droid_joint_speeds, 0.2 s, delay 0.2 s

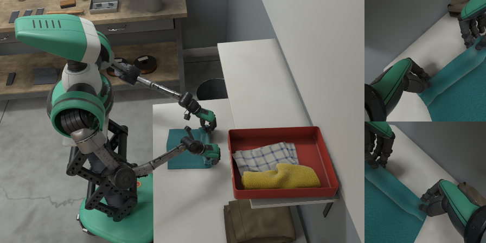R joints 22 22 -38 84 15 -49 29, 533 -107 816, 5 9 -99, 98 16 6, 5, tips 16 32 125, 22 53 126, 3 52 127, -13 47 121, -27 49 110. L joints 27 20 -44 80 17 -48 32, 540 66 818, 5 -11 -99, -98 21 -7, 3, tips 16 -35 126, 22 -53 126, 4 -53 127, -12 -48 122, -28 -49 110. Torso joints 367. Base. Camera 387 -1137 2241, 1 67 -74, 100 -8 -6

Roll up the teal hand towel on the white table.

[0.15, -0.11, 0.01, -0.28, 0.01, 0.13, -0.04, 1.00, 0.000, 0.000, 0.000, 0.000, 0.000, 0.000, 0.000, 0.000, 0.000, 0.000, 0.000, 0.000, 0.000, 0.000, 0.000, 0.16, -0.12, -0.01, -0.30, 0.01, 0.14, -0.09, 1.00, 0.000, 0.000, 0.000, 0.000, 0.000, 0.000, 0.000, 0.000, 0.000, 0.000, 0.000, 0.000, 0.000, 0.000, 0.000, 0.000, 0.000, 0.000, 0.00]
